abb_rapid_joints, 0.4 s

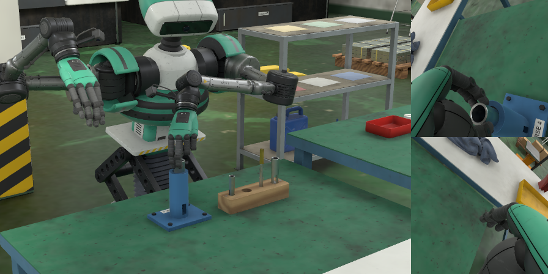R joints 94 103 -47 110 -82 86 -170, 407 -469 1102, 0 0 -100, 100 0 0, 96, tips 15 -12 123, 21 106 124, 4 106 125, -13 107 122, -28 104 102. L joints 96 2 -80 102 56 -79 54, 402 -207 926, 1 1 -100, -70 71 0, 22, tips 15 -27 124, 24 -63 125, 6 -66 125, -11 -43 56, -22 -42 51. Torso joints 179. Camera 1819 -1198 1534, -76 58 -30, 61 79 0
T_ROB_R: MoveAbsJ [94.3,103.0,-47.5,109.6,-81.9,85.7,-170.2], vmax, fine, tool0;
T_ROB_R: g_MoveTo 96.0;
T_ROB_R: Set_thumb [15.0,-11.9,123.1];
T_ROB_R: Set_index [21.1,105.6,124.2];
T_ROB_R: Set_middle [4.0,106.2,125.3];
T_ROB_R: Set_ring [-12.5,106.7,121.6];
T_ROB_R: Set_little [-28.1,104.4,102.2];
T_ROB_L: MoveAbsJ [95.5,1.7,-80.2,102.0,55.6,-78.6,53.7], vmax, fine, tool0;
T_ROB_L: g_MoveTo 22.3;
T_ROB_L: Set_thumb [14.9,-26.9,124.1];
T_ROB_L: Set_index [23.7,-62.8,125.5];
T_ROB_L: Set_middle [5.8,-65.7,125.0];
T_ROB_L: Set_ring [-10.5,-43.2,55.7];
T_ROB_L: Set_little [-22.0,-41.8,50.8];
Set_torso [179.2];

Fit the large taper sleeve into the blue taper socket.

T_ROB_L: MoveAbsJ [94.7,1.8,-81.0,102.0,54.6,-78.0,53.9], vmax, fine, tool0;
T_ROB_L: g_MoveTo 7.5;
T_ROB_L: Set_thumb [16.6,-46.9,118.1];
T_ROB_L: Set_index [21.7,-51.6,122.3];
T_ROB_L: Set_middle [5.7,-56.6,121.6];
T_ROB_L: Set_ring [-10.8,-43.5,55.5];
T_ROB_L: Set_little [-21.6,-41.8,50.7];
